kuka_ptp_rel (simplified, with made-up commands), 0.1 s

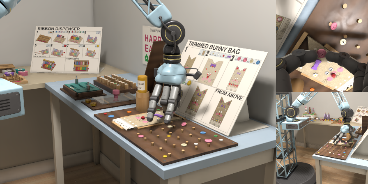R joints -10 44 -34 106 36 41 113, 681 -179 38, -1 -1 -100, -92 -38 1, 15, tips 0 -21 158, 30 116 165, 0 17 160, -30 116 163. Torso joints 476. Base. Camera -202 -1001 426, 64 72 -26, 75 -66 0

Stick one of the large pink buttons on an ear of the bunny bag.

PTP_REL {A1 0.14, A2 0.55, A3 0.33, A4 -0.26, A5 0.28, A6 -0.32, A7 -0.02}
GRIP(12.0)
